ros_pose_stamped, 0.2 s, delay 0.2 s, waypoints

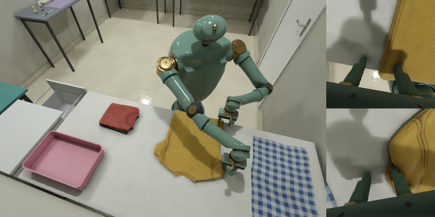R 663 -89 19, 4 -2 -100, -62 -79 -1, 40. L 392 57 16, -1 0 -100, -62 -78 0, 55. Base. Camera 850 -512 964, -60 19 -78, 34 94 -3
right_pose: {position: {x: 0.6626, y: -0.0892, z: 0.0189}, orientation: {x: 0.945, y: -0.326, z: 0.023, w: 0.003}}
right_gripper: {position: 0.0400}
left_pose: {position: {x: 0.3917, y: 0.0566, z: 0.0159}, orientation: {x: -0.944, y: 0.329, z: 0.004, w: 0.001}}
left_gripper: {position: 0.0552}
base: {forward: 0.0000, left: 0.0000, turn_left: 0.000}

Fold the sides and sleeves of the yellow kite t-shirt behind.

right_pose: {position: {x: 0.6626, y: -0.0886, z: 0.0146}, orientation: {x: 0.945, y: -0.326, z: 0.028, w: 0.003}}
left_pose: {position: {x: 0.3920, y: 0.0572, z: 0.0116}, orientation: {x: -0.943, y: 0.334, z: 0.003, w: 0.003}}
left_gripper: {position: 0.0502}
base: {forward: 0.0001, left: -0.0002, turn_left: 0.000}
